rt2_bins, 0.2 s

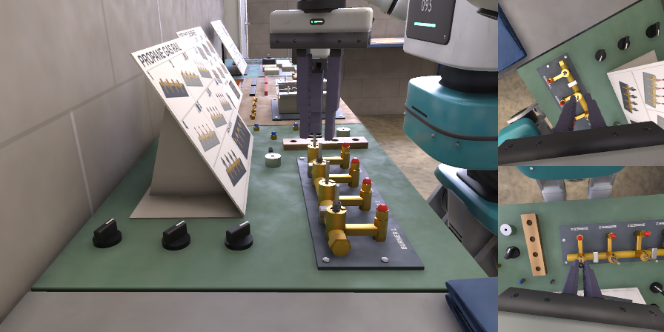R 339 3 97, 0 0 -100, 21 98 0, 11. L 360 200 148, 0 0 -100, 95 -31 0, 25. Base. Camera 431 757 316, 5 -93 -37, -100 -4 -3

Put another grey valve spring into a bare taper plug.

0 128 128 119 128 128 128 255 128 128 128 128 128 128 206 128 128 128
